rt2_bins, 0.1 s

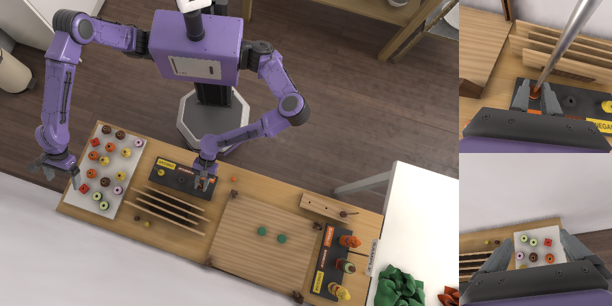R 631 -403 253, 60 -12 -79, -20 -98 0, 94. L 572 68 77, 70 -14 -70, -20 -98 0, 26. Base. Camera 701 207 1303, -23 -3 -97, -12 99 0

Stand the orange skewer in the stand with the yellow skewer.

0 128 128 128 128 128 128 0 128 128 126 128 128 128 202 128 128 128
